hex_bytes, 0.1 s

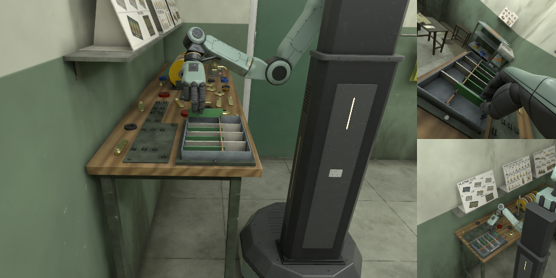R -32 330 957, 0 100 -7, 0 -7 -100, 0, tips 19 46 148, 31 63 150, 8 64 149, -14 52 67. Base. Camera 407, 1 43 90, 100 -2 0

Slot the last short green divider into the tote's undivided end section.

8067EA81D79C7F47FBFFF800800800800800800800800800800800800800800800
